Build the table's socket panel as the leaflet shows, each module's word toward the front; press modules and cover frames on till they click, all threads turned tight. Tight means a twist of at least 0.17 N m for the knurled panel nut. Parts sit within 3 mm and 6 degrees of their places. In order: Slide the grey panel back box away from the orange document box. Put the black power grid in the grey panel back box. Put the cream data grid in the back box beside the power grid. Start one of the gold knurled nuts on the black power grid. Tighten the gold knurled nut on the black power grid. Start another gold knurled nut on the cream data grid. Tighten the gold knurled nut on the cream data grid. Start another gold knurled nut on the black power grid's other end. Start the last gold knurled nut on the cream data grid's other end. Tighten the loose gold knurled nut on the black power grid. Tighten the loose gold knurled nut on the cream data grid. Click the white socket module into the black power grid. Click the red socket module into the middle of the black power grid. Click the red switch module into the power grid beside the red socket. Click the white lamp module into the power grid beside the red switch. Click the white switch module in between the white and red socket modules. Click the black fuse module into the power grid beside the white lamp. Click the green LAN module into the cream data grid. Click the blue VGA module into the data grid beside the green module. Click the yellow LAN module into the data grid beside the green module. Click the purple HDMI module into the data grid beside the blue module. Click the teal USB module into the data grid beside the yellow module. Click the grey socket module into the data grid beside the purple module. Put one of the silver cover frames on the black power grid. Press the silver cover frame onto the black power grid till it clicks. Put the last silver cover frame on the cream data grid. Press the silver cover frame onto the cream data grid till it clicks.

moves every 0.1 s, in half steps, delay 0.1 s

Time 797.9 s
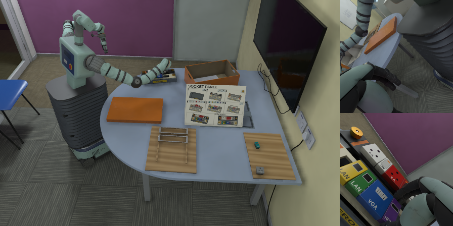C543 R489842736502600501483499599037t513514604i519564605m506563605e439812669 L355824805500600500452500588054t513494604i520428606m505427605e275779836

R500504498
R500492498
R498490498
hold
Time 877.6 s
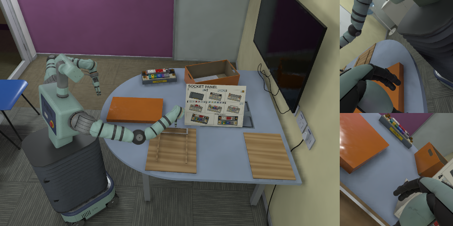C543 R515831585500600500512500599068t513499604i520580606m505580605e455802522 L367824654500600500452500588054t513494604i520428606m505427605e286778685

hold
hold
hold
hold
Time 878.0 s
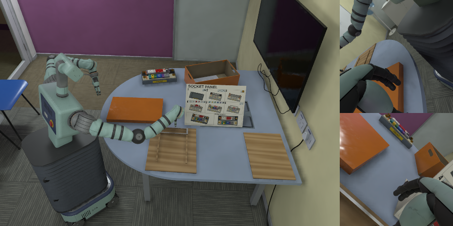C543 R515831585500600500512500599068t513499604i520580606m505580605e455802522 L367824654500600500452500588054t513494604i520428606m505427605e286778685

R496496500
hold
hold
R493512493500498500500
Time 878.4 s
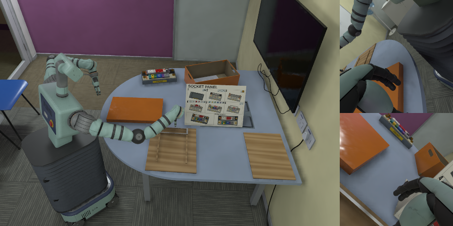C543 R515831585500600499512501599068t513499604i520580606m505580605e455802522 L367824654500600500452500588054t513494604i520428606m505427605e286778685

R487530487500496500500
R486538484502494500500
R486538484502494500500
R485536486500496500500
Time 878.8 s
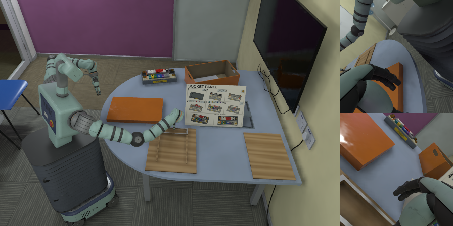C543 R512838583500600500509500600068t513499604i520580606m505580605e454806520 L367824654500600500452500588054t513494604i520428606m505427605e286778685

R487532489500496500500
R491518491
hold
hold
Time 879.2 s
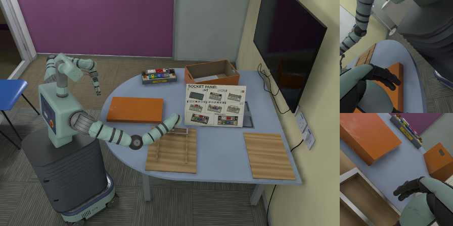C543 R510844581500600500507500600068t513499604i520580606m505580605e452810517 L367824654500600500452500588054t513494604i520428606m505427605e286778685

hold
R498508500
R498522500
R498526500
R498522500
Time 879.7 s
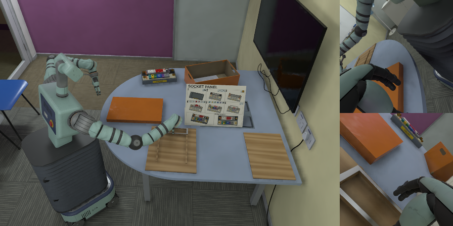C543 R510847581500600500507500600068t513499604i520580606m505580605e451811518 L367824654500600500452500588054t513494604i520428606m505427605e286778685

R498510498
R498500498
hold
Rt500503500i500498500m500498500
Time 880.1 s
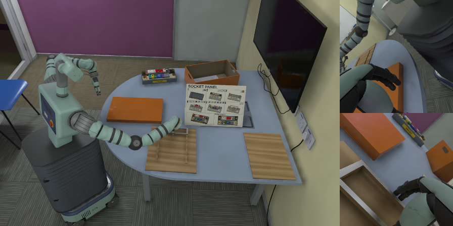C543 R511850581500600500507500600067t513499604i520579606m505580605e451812518 L367824654500600500452500588054t513494604i520428606m505427605e286778685

Rt500505500i500496500m500495500
Rt500505500i500496500
Rt500505500i500496500m500495500
Rt500505500i500496500m500495500
Rt500505500i500496500m500495500
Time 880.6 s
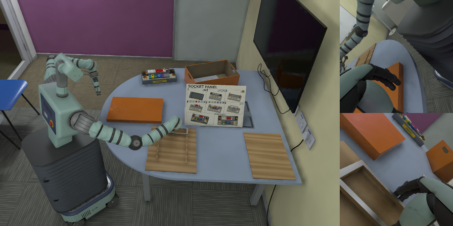C543 R511850581500600500507500600055t513505604i520573605m505573606e451812518 L367824654500600500452500588054t513494604i520428606m505427605e286778685

Rt499500500i500496500m500500499
Rt500508500i500497500m500497499
Rt501523497i499491499m500489498
Rt503537492i499484499m500483497
Rt503539490i498482498m499481496
Rt503539489i498479497m499479495
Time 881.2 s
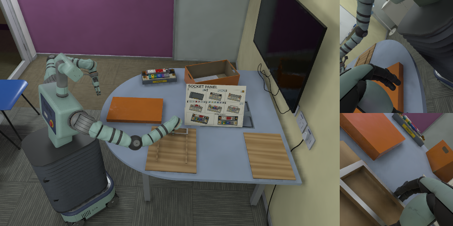C543 R511850581500600500507500600052t513508604i520572605m505573605e451812518 L367824654500600500452500588054t513494604i520428606m505427605e286778685

hold
hold
hold
hold
R498476500
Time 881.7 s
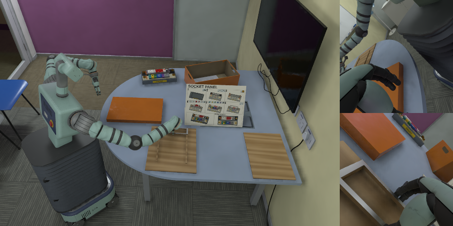C543 R511850581500600500507500600051t513508605i520572605m505572605e451812518 L367824654500600500452500588054t513494604i520428606m505427605e286778685

R498454500
R498430498
R498414498
R496408498
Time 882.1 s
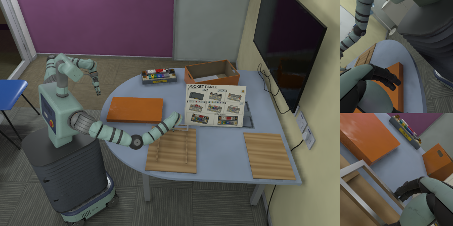C543 R511839581500600500507500600051t513508605i519572605m505572605e452809517 L367824654500600500452500588054t513494604i520428606m505427605e286778685

R490408497
R475414487
R458424478500502500500
R437446467
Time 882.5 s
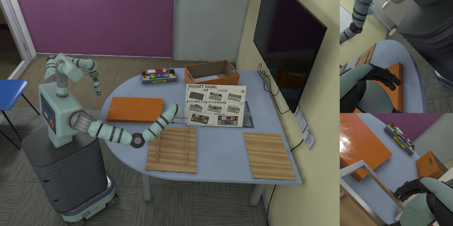C543 R506819579501600500508500600051t513508605i519572605m505572605e455800510 L367824654500600500452500588054t513494604i520428606m505427605e286778685

R418468459500502502500
R412486457500504502500
R418496459e471510431
R435498469500502504500e477510451
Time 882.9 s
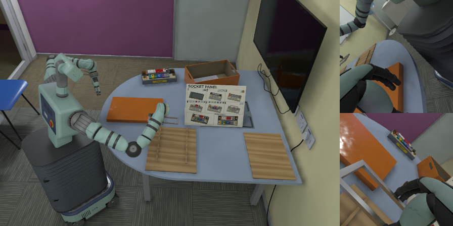C543 R488815570502600500510500600051t513508605i519572605m505572605e450801493 L367824654500600500452500588054t513494604i520428606m505427605e286778685

R454498477
R475500487
hold
hold
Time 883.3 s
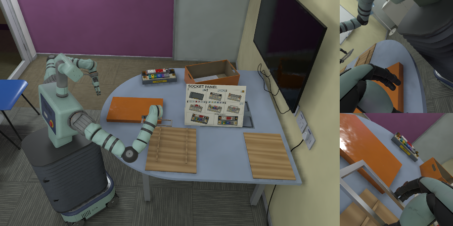C543 R482815567500600499511501599051t513508605i519572605m505572605e447801488 L367824654500600500452500588054t513494604i520428606m505427605e286779685

hold
hold
B501507502
B503518506
B505531510
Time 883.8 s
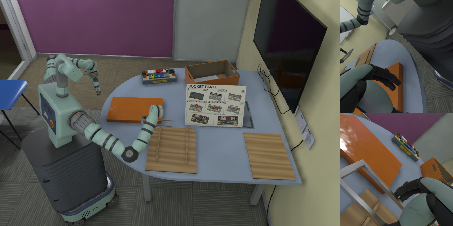C543 R482815568499600500510500599051t513508605i519572605m505572605e446801492 L366823655500600500452500588054t513494604i520428606m505427605e283779688

R491492511 B506542513
B508551516
B509557518
B509561519
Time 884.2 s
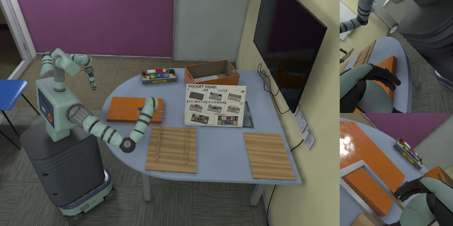C543 R472815589500600499506501600051t513508605i519572605m505572605e441801509 L353824672500600500448500586054t513494604i520428606m505427605e271778700

Rt502539488 B509561520
B508558519
B508553517
B507545514
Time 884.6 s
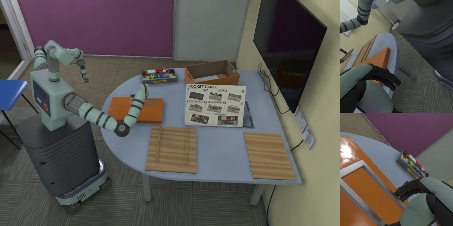C543 R456815621500600499501501600051t512508604i519572605m505572605e429801538 L333824696500600500444501583054t513494604i520428606m505427605e249778719

B505534511
R503500492502500500500 B503522507
B502509503
B507504503
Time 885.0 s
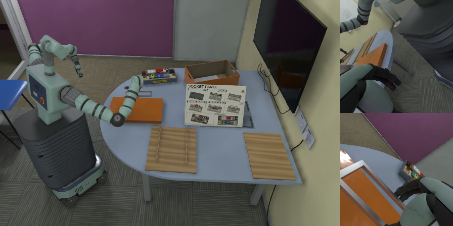C543 R445815639500600499497501600051t512508604i519572605m505572605e421802555 L319824710501600499441501581054t513494604i520428606m505427605e236779730

B517507506
B528513509
B539518513
R497496512 B547522516
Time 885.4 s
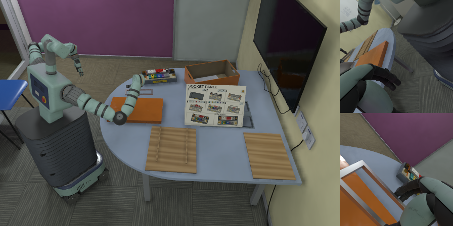C543 R447815647500600500495500600051t512508604i519572605m505572605e425802565 L320823716500600501439500580054t513494604i520428606m505427605e236779736

B552524518
B555525519
B556526520
B552525518
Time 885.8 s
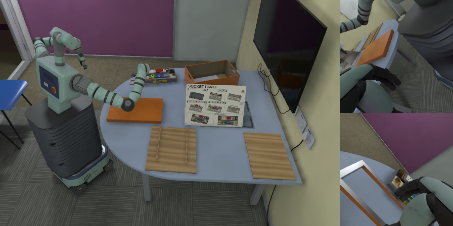C543 R453815685500600500489500599051t512508604i519572605m505572605e436802604 L322824746500600500435500576054t513494604i520428606m505427605e236779762

B546522516
B539518514
B529513510
B517507506
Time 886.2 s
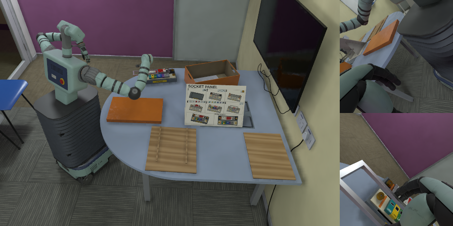C543 R455815711500600499485501599051t512508604i519572605m505572605e441801624 L322824766500600499431501573054t513494604i520428606m505427605e235778775

hold
hold
hold
hold
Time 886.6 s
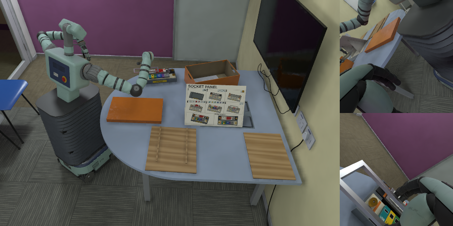C543 R455815715500600500484500599051t512508604i519572605m505572605e443801629 L321824769500600500431500572054t513494604i520428606m505427605e235778778

hold
hold
hold
hold
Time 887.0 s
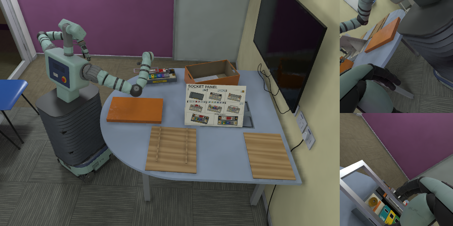C543 R455815716500600500484500599051t512508604i519572605m505572605e443802630 L322824770500600500431500572054t513494604i520428606m505427605e235779778

R513506509
R534518524
R552528538
R567536549
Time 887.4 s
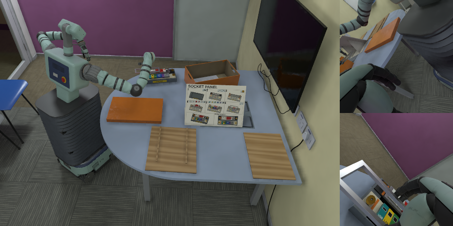C543 R459817718500600500484500599051t512508604i519572605m505572605e443803633 L321824769500600500431500572054t513494604i520428606m505427605e235779778

R573540554
R571542550
R556544540
R539546528
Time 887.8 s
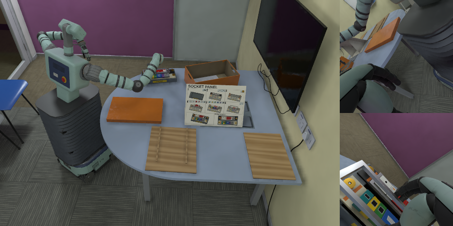C543 R475827729499600499484500599051t512508604i519572605m505572605e443805649 L322824769500600500431500572054t513494604i520428606m505427605e235778778

R522542516
R511536507
R504522500
hold
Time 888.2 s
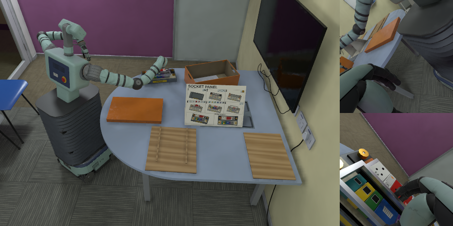C543 R481837734499600499484500599051t512508604i519572605m505572605e441807657 L322824769500600500431500572054t513494604i520428606m505427605e235778778

hold
hold
hold
R498496500
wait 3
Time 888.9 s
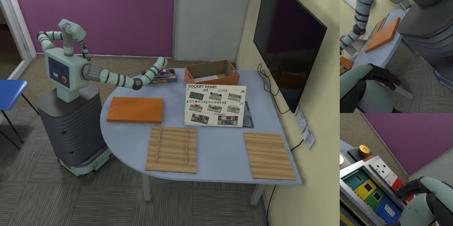C543 R481838734500600500484500599051t512508604i519572605m505572605e441807657 L322824769500600500431500572054t513494604i520428606m505427605e235778778

R495496493508502499500
R493496489516504498500
R495502489
R499508494504500500500
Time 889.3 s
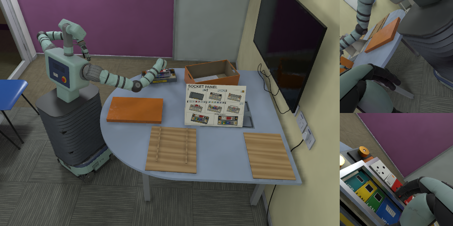C543 R480838733501600507486493599051t512508604i519572605m505572605e440811653 L322824769500600500431500572054t513494604i520428606m505427605e235778778

R500506500502500500500
R500500502
R502496504500502500500
R504496504
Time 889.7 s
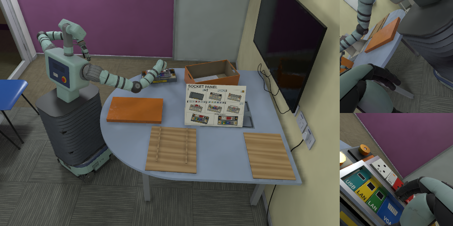C543 R481840733501600508486493599051t512508604i519572605m505572605e440811653 L322824769500600500431500572054t513494604i520428606m505427605e235778778

R502498502500500502500
R500498500500500504500
R500498500500498502500
R498498502500496500500t505539489m500479496
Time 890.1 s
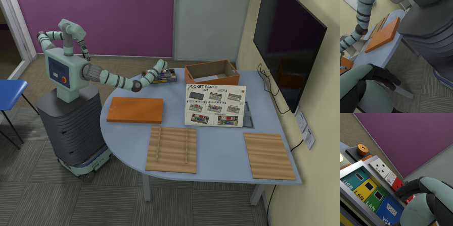C543 R481840734499600507486493599051t512508604i520572605m505572605e440810655 L322824769500600500431500572054t513494604i520428606m505427605e235778778

R498498502498498500500
R498500502496500500500
R496498502492500499500
R496496500488500499500
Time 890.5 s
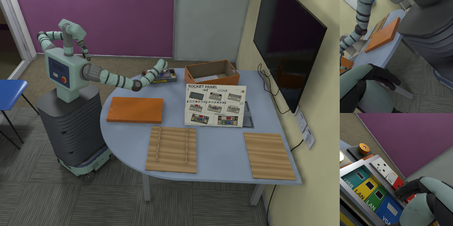C543 R481840734499600505485495599051t513507604i520572605m505572605e440810656 L322824769500600500431500572054t513494604i520428606m505427605e235779778

hold
R498496498496502498500
hold
R498496498500500500500
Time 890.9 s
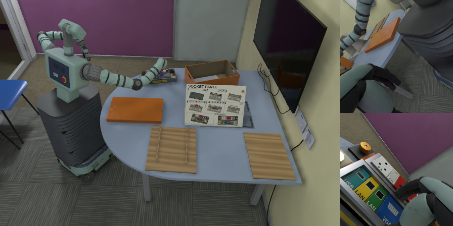C543 R481841734500600499485501599051t513508604i520572605m506572606e441808657 L322824769500600500431500572054t513494604i520428606m505427605e235778778

hold
hold
R498504500500500496500
R498510498501500494500t502531493i499485499m499485497
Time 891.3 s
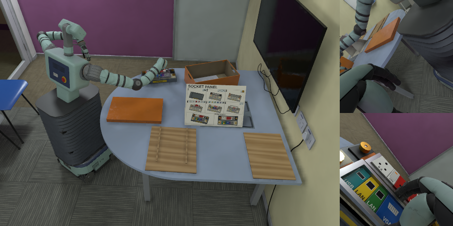C543 R481841734500600499485501599051t513508604i520572605m506572606e441808657 L322824769500600500431500572054t513494604i520428606m505427605e235778778

R498506498t501511499i500495500m500495499
R498500498500500498500t500499500i500501500m500501500
Rt500499500i500501500
Rt500499500i500502500m500502500
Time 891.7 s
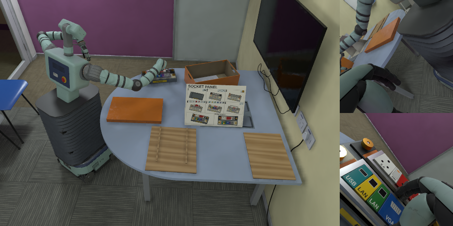C543 R481842734503600500485501599055t513505604i520573605m505572606e440810656 L322824769500600500431500572054t513494604i520428606m505427605e235778778

Rt500499500i500502500m500503500
Rt500495500i500505500m500507500
Rt500494500i500506500m500509500
Rt500497500i500503500m500510500
Rt500501500i500501500m500510499
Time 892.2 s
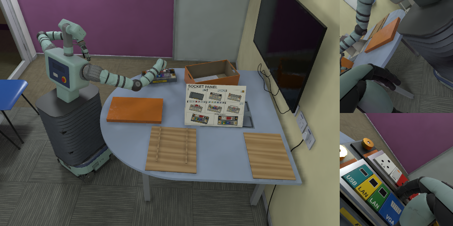C543 R481842734503600500485501599064t513500604i520579605m505575606e440810656 L322824769500600500431500572054t513494604i520428606m505427605e235779778

Ri500499500m500511499
Ri500498500m500511499
R498496504i500497500m500512499
R498484504500498504500t500501500m500512499
R498474504499498506500m500513499
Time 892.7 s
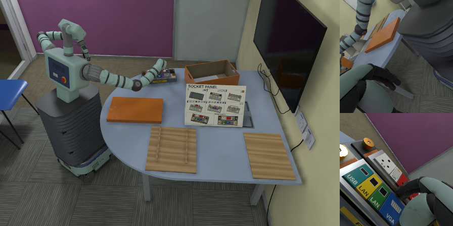C543 R481842734503600500485501599062t513502604i520577605m505577605e440810656 L322824769500600500431500572054t513494604i520428606m505427605e235779778

R498480502500500504500m500511499
hold
Rm500499500
Rt500503500i500497500
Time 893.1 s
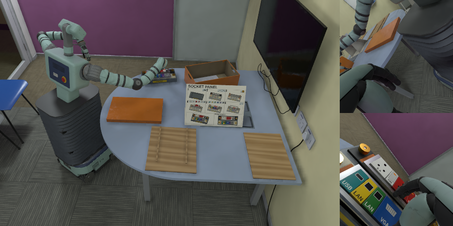C543 R481839734500600499484501599066t513502604i520576605m505587605e441808657 L322824769500600500431500572054t513494604i520428606m505427605e235779778

Rt500506500i500495500m500490501
Ri500495500m500487501
Rt500505500i500495500m500488500
Rt500501500i500499500m500501500
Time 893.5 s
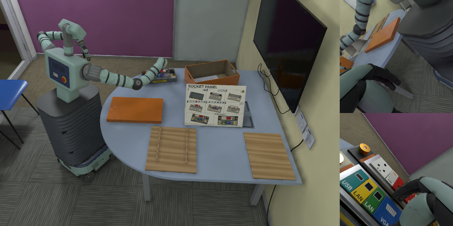C543 R481839734500600499484501599053t513507604i520571605m505576606e441808657 L322824769500600500431500572054t513494604i520428606m505427605e235778778

Rt500511500i500494500m500498500
Rt500502500i500499500m500497500
hold
Ri500501500m500495500
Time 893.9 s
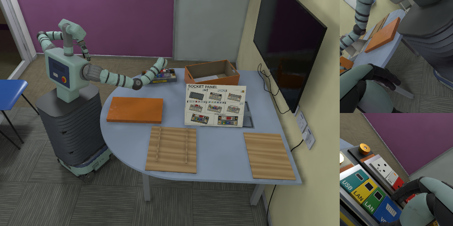C543 R481839734500600499484501599044t513513604i520567605m505572605e441808657 L322824769500600500431500572054t513494604i520428606m505427605e235778778

hold
hold
R498506498
R498514498
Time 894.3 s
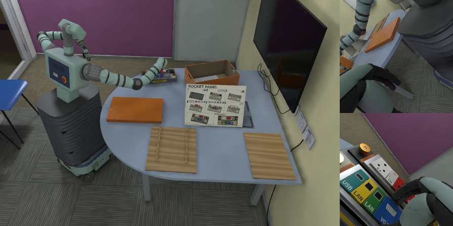C543 R481839734500600499484501599045t513511604i520568605m505569606e441808657 L322824769500600500431500572054t513494604i520428606m505427605e235778778

R498520498500500500500
R500526496
R500526496498500502500
Rm501501502 L504498500
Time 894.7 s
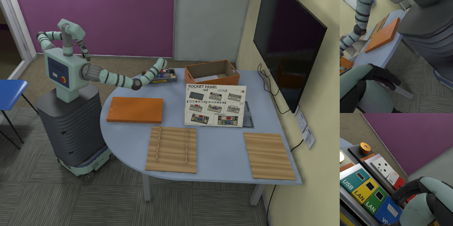C543 R481840735501600501485499599045t513510604i520568605m505568604e440808658 L321824769501600500431501572054t513494604i520428606m505427605e235779778

hold
hold
Rm501502503
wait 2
R501516494i500501500m501503504
R501508494t500501501
R500502496
